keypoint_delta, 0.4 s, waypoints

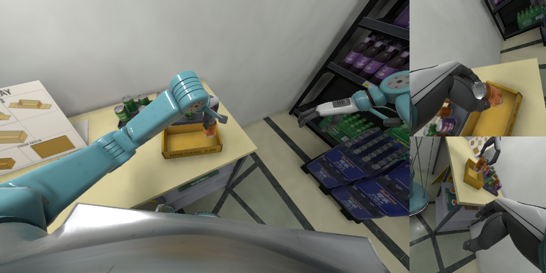R 431 427 339, 0 100 0, -94 0 34, 67, tips 15 6 125, 21 88 126, 4 88 125. L 19 388 339, 0 100 0, -37 0 -93, 45, tips 15 -15 125, 21 -76 126, 3 -75 125. Base. Camera 1420, 0 83 56, 100 0 0

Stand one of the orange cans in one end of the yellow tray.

R500500500t500500500i500500500m500500500 L512511489505499514493499487t502470493i499521495m501509498 B500500500
